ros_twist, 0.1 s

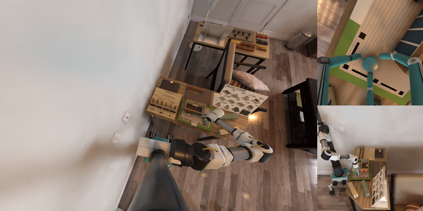R 399 -449 34, 2 -1 -100, 99 -14 2, 52, tips 0 -32 200, 28 16 199, -28 16 200. Base. Camera 29 -1 1212, 35 8 -93, 20 -98 -1

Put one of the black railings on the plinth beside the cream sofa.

twist: {linear: {x: 0.004, y: 0.000, z: 0.093}, angular: {x: 0.00, y: 0.00, z: 0.00}}
gripper: {position: 0.051}
thumb: {thumb_x: 0.000, thumb_y: 0.000, thumb_z: 0.000}
index: {index_x: 0.000, index_y: 0.000, index_z: 0.000}
middle: {middle_x: 0.000, middle_y: 0.000, middle_z: 0.000}
cmd_vel: {linear: {x: 0.000, y: 0.000}, angular: {z: 0.00}}
